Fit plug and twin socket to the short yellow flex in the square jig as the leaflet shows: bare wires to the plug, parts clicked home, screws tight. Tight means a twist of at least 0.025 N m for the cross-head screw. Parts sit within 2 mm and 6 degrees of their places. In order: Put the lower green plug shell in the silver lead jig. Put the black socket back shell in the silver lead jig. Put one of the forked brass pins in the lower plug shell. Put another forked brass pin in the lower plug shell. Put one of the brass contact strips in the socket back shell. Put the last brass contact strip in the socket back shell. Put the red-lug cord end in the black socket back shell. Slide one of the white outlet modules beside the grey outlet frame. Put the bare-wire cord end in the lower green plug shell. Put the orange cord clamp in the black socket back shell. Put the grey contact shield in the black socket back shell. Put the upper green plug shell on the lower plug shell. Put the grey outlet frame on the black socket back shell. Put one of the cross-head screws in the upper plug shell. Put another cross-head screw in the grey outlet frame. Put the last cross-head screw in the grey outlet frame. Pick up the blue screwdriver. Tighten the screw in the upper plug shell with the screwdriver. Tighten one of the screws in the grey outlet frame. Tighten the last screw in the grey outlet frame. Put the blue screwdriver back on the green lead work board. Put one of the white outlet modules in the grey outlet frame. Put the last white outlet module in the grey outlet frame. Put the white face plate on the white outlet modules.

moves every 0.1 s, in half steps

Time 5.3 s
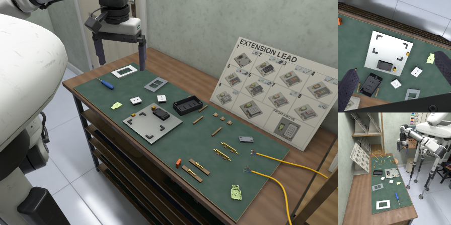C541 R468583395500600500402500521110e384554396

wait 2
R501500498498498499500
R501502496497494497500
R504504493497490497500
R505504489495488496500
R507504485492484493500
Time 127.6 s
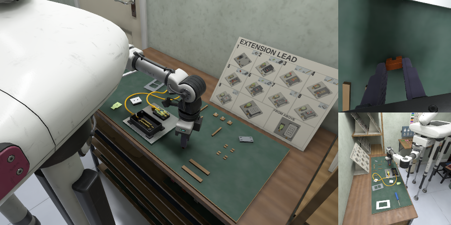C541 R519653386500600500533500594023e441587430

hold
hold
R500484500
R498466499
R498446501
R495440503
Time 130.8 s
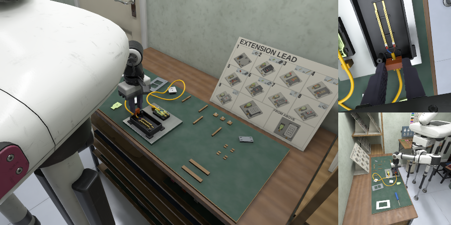C541 R472643418500600500431500428023e384571403

R501506502500498500500
R503512503
R503510503500498500500
hold
hold
hold
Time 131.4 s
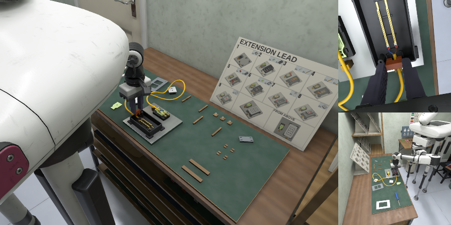C541 R473644418500600500432500427023e385572404

R500508500
R500516500
R500520500
R500518500e501502502
hold
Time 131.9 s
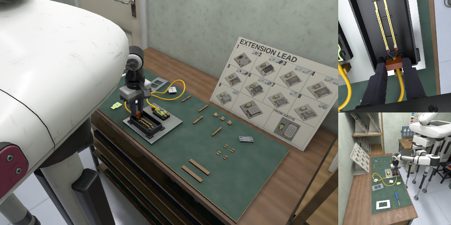C541 R473647418500600500432500427023e385573405

hold
hold
R500504500
R502504499
R502502501
R501498502
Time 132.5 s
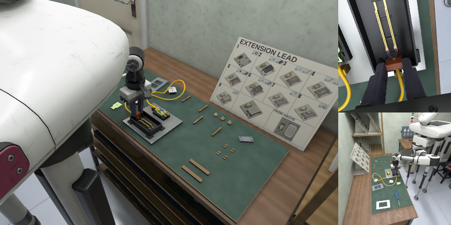C541 R473648418500600500432500427023e386573405

hold
R499500504
hold
R498500501
R500500500
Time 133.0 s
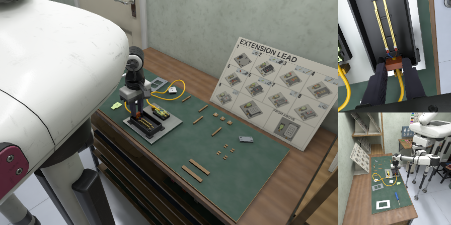C541 R473648418500600500432500427023e385573405

R501500498
R503498497
R502500499
R502502501
R499504502
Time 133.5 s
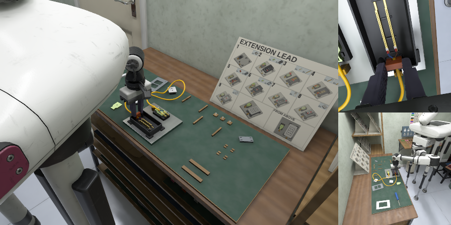C541 R473648418500600500432500427023e385573405

hold
hold
hold
R500500500500500500510
R500500500500500500506
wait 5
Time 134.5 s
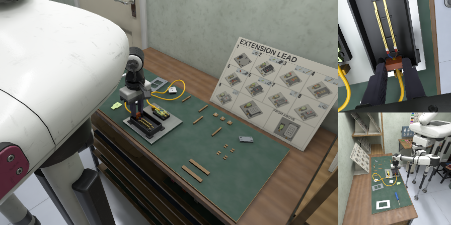C541 R473648418500600500432500427029e385573405

hold
hold
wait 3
R505498497
R509494492500500500471
hold
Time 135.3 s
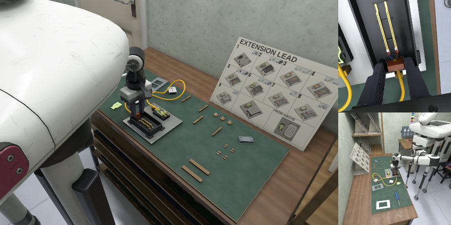C541 R474648418500600500432500427029e386573405

hold
hold
hold
hold
hold
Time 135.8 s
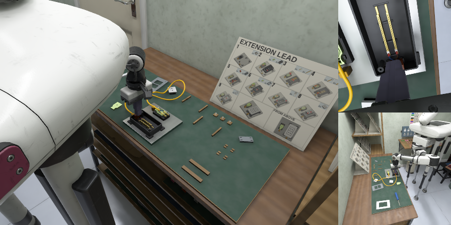C541 R474647417500600500432500427000e386573405

hold
R502506501
R502512501
R500510500
hold
hold
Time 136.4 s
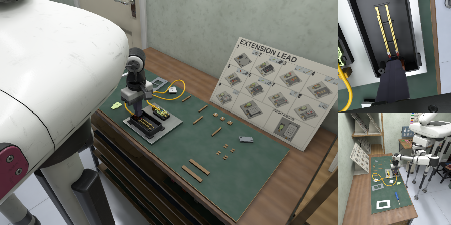C541 R474648417500600500432500427000e386574406

R500514500
R500518500
R498520499
R498518499
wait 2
R500502500
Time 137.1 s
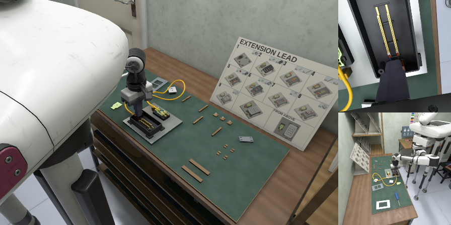C541 R474649417500600501432501427000e386574406

R501488498498502499538
R511474497500504500500
R523468494500508500500e520480510
R538480493500522500500e535486523
R550492492500540500500e546500535
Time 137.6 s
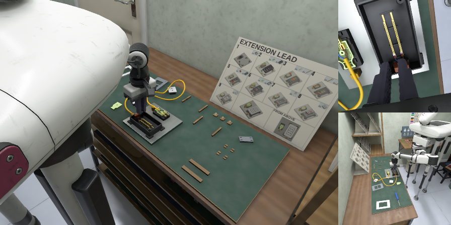C541 R479644416500600500426500432019e390571408

R579498487500560500500e573512556
R606500482498574499500e603514567
R624502477498582501500e625514570
R628500476500586500500e632516559
R629498475500588500500e636518548
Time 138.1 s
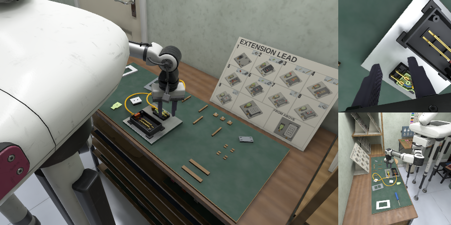C541 R505644411500600500400500491038e417574423

R629500475498588499500e636518535
R631502475498588499500
R630500477501588498500
R631498475501586498500e634522501
R631498475498586499500e631518490
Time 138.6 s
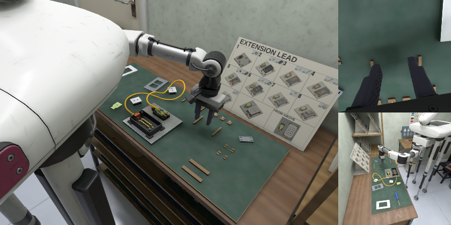C541 R539644404500600500423500564038e452580428

R630500477498586499500e627518480
R624500477500584500500e619518472
R609498479501574498500e602512468
R589500483501562498500
R561502491501550498500
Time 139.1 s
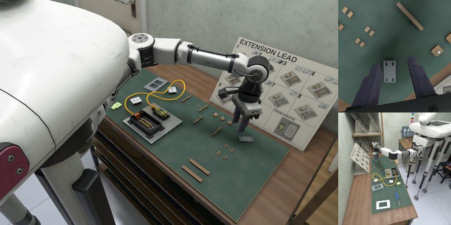C541 R568644398499600500482500598038e481584421

R539504495501542498500
R530514497501526498500
R530528497
R521534498500500500500
R509528499e505508497
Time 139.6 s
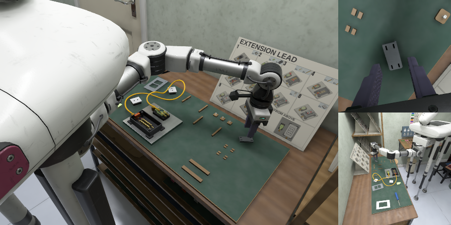C541 R577649397500600500502500600038e489589417

R502516501
hold
hold
hold
R497514497500498500500
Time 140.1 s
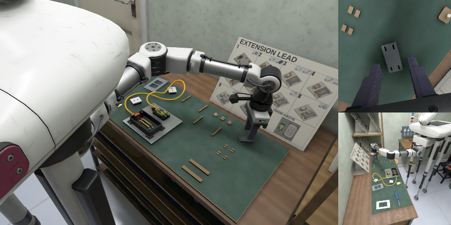C541 R577651397500600500502500600038e489589417

R497530495
R497538497500498500500
R499532498
R500520500
R500508500
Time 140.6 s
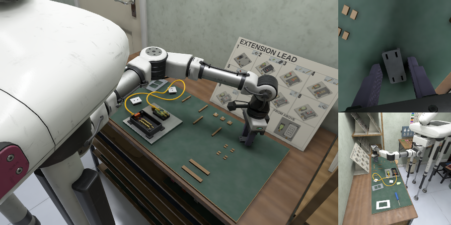C541 R576658396500600500500500600038e489593418

hold
hold
R500500500498500499462
hold
R500500500500500500500
hold
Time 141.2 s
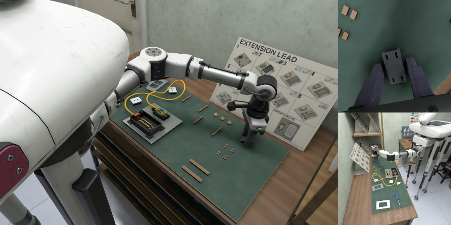C541 R576658396500600500500500600027e489593418

hold
hold
hold
hold
R500484500
R500466500e498478499
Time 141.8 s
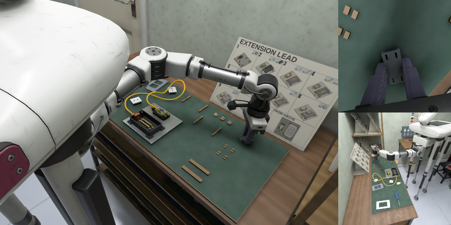C541 R576656396500600500500500600023e489593418

R498446501e496464499
R493438502
R484446504500496500500
R472460504500488500500
R455478505500468500500
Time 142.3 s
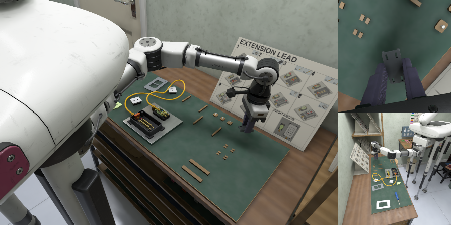C541 R572643397501600500494500600023e486585419

R439490509500446500500
R412498513500426500500e420480530
R388500516500414500500e394474532
R371502517500408500500e378476530
R367502518500406500500e375478520
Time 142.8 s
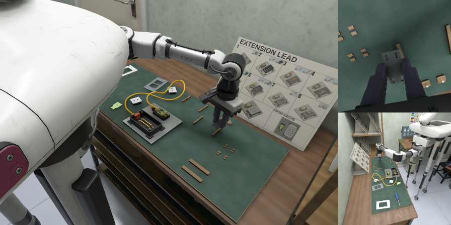C541 R546643401501600500431501572023e463580427

R367502518499404502500e371478511
R367500518499404502500e370478500
R367500518500404500500e363478490
R368500516500404500500e360478478
R369502517500404500500e362476464
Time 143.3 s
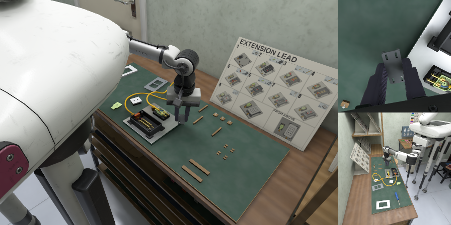C541 R512643405501600500400501495023e428575426

R371500517499406502500e368476453
R384500517499416502500e380480449
R402500512499426502500
R433502509502438501500
R456504506502450501500
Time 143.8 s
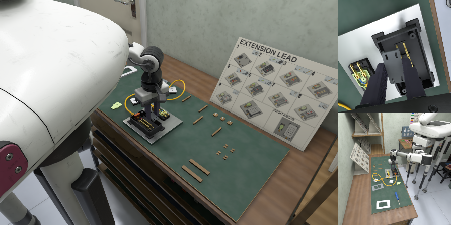C541 R488643409500600501425501433023e400570414

R467514505500472500500
R469526505499488502500
R478532504500498500500
R491528501500500500500
R498518499
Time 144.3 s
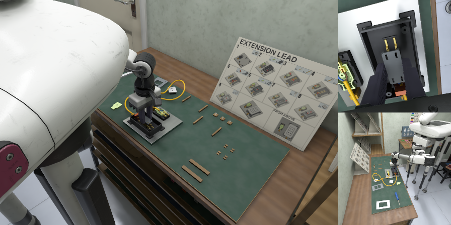C541 R482649410500600500432500427023e394572411

hold
hold
hold
R498506499e499496498
R496512499
hold
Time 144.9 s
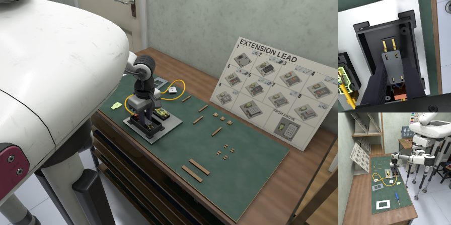C541 R482651410500600500432500427023e394573412

hold
hold
R500504500
R500506500
hold
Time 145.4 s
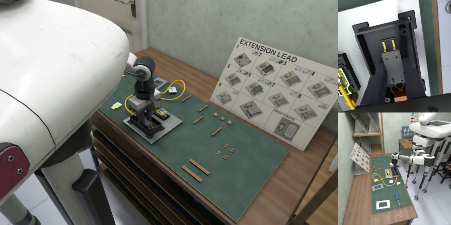C541 R482652409500600500432500427023e394573412

hold
R500506500
R500512500
R500516500
R500520500
R500520500
hold
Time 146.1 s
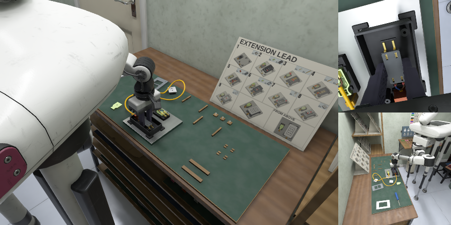C541 R482652409500600500432500427023e394574412

R500514500
R500508500
R500502500
R500496500
hold
hold
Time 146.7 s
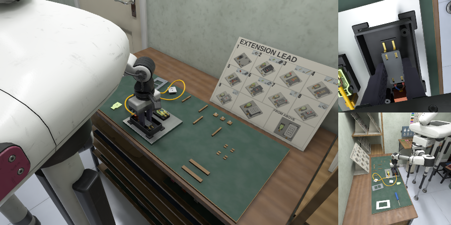C541 R482652409500600500432500427023e394574412

R500496500500500500510
R500496500500500500507
hold
hold
hold
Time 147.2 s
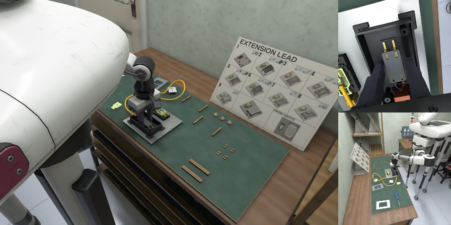C541 R482652409500600500432500427030e394574412

hold
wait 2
R500486500
R500468500
R498450501e496472486
R495444503499500502514
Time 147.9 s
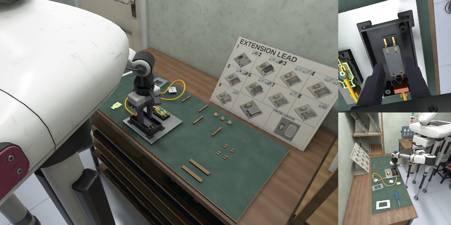C541 R482646410500600500432500427030e393571410

R489450509500504500500
R483466516500514500500
R470480529498536499500
R459490538498560501500
R444496552498578501500e452540473
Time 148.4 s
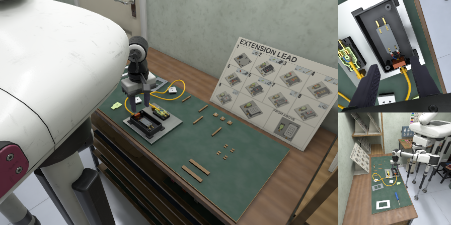C541 R476637415500600500416500446044e386572405

R433498561498586499500e448538463
R425500567498590499500
R425500567499592502500
R428500566499588502500
R434502559498582499500e476528476
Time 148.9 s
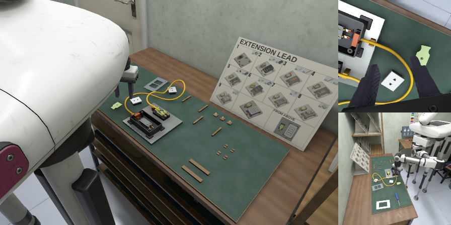C541 R457637432500600500402500520044e375583397

R451504544498570499500
R468508528500556500500
R482520519502532501500
R482532518502512501500
R488544511
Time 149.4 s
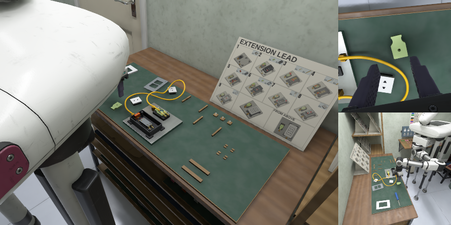C541 R449641440500600500418500557044e371588394

R494550505500500500500
R499544502e501516502
R500532500
R500516500
hold
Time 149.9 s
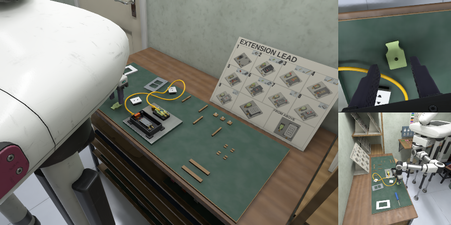C541 R448651441500600500418500557044e371593394

hold
hold
R498514501
R497530503499498502500
R498538501
R500532500
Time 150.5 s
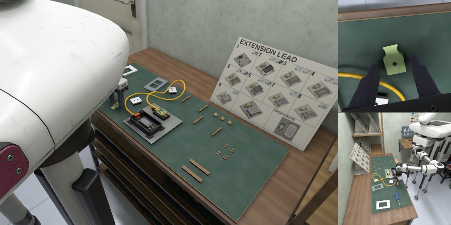C541 R447656441499600500418500557044e371595394

R500520500
hold
R500500500
hold
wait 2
R500500500500500500460
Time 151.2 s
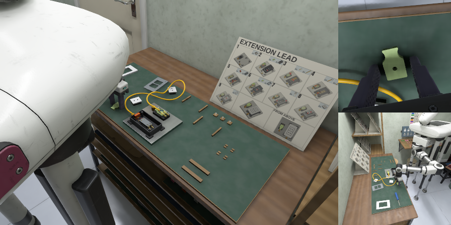C541 R447658441500600500418500557044e371597394

R500500500500500500460
R500500500500500500460
R500500500500500500464
hold
hold
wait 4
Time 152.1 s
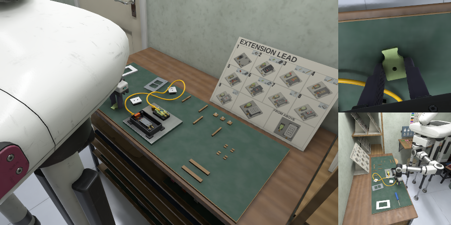C541 R447658441500600500418500557029e371597394

R500484500
R500466500
R500448500e499468498
R500438500e501462498
R502432499500500500500e506462502
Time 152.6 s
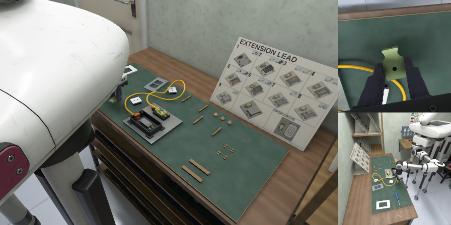C541 R447647441500600500418500557029e371591394

R509434497500502500500e507466504
R516450495500510500500
R526470491500524500500
R546484485498550499500
R567492479498576499500e538504545
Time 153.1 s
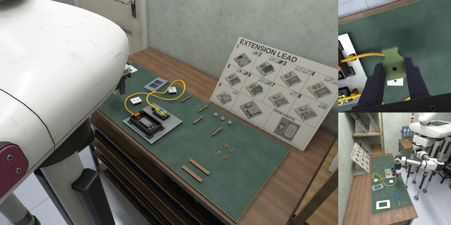C541 R455637438500600500435500576029e374586397

R583498475498590499500e550504555
R590500473500592500500e556502557
R593500470500592500500e562506559
R593500470498594499500e568508558
R592500472498594499500e573508556
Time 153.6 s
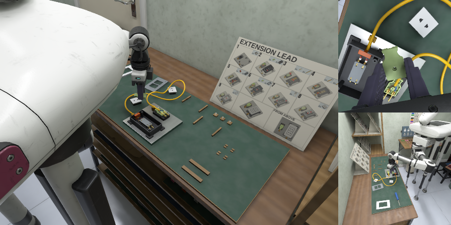C541 R478636431499600500513500599029e389587412

R590502473498590499500e574510552
R574502477498580499500e565508541
R553504483498568499500
R536510490501548498500
R527516494501526498500
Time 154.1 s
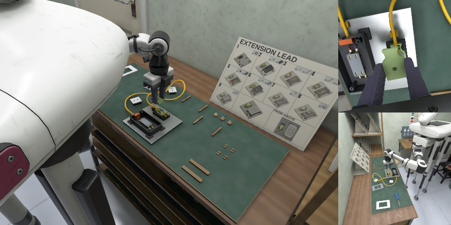C541 R494638426500600500566500575029e404590421

R519532493500510500500
R514546494
R507544498
R502532501501500498500
R500518500
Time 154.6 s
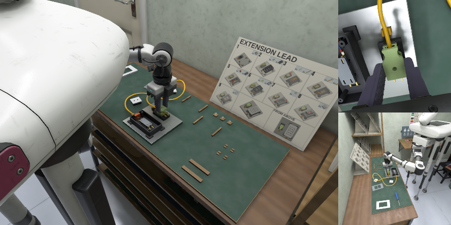C541 R496647425500600500568500573029e407595423

hold
hold
hold
R498504499e498496499
R498508499e499496498
R499512498
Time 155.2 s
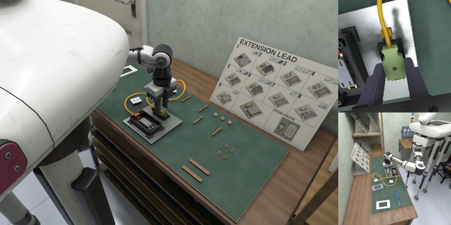C541 R496649425500600500568499573029e406595422

R501512498
hold
R500504500
hold
R498500499
R500500500
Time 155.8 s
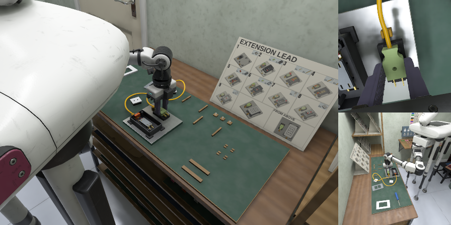C541 R496650425501600500568499573029e406596422

hold
R500504500
R500506500
R500506500
hold
R500502500
R500500500
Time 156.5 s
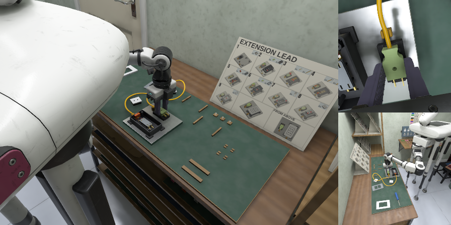C541 R496650425500600501568499573029e406596422

hold
hold
R500500500500500500510
R500500500500500500508
hold
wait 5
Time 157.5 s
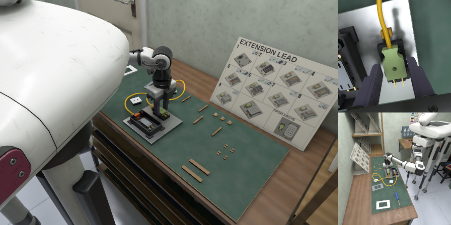C541 R496650425500600500568499573037e406596422

R500484500
R500466500
R500448506
R496442520500500500486
R492456554500496500500e501472498
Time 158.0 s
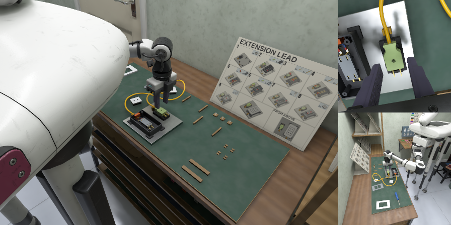C541 R496641426501600500568499573037e406592422

R486474588499492502500
R484490614499490502500
R482498626500490500500
R480500634500490500500e517498507
R478500633500490500500e524494509
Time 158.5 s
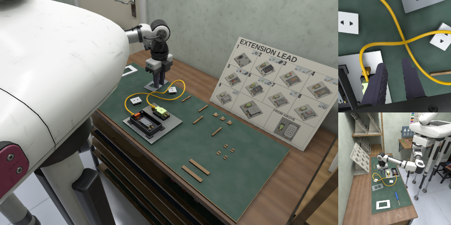C541 R492637455500600499562501579023e409591423

R479500630502490501500e532496512
R482502620502492501500e540500514
R488514595502494501500e538506514
R490532566502494501500e528514511
R495550536e510522503
